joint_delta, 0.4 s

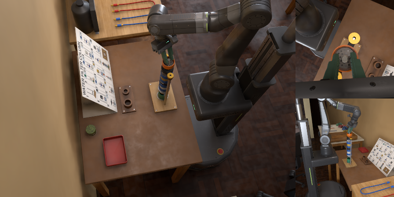R joints 18 6 97 17 95 42, 311 -79 395, -20 37 -91, 87 49 0, 22. Torso joints 458. Base. Camera 579 608 1499, -11 -42 -90, -98 19 3

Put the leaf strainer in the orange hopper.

R520497431497575502540 B500500500
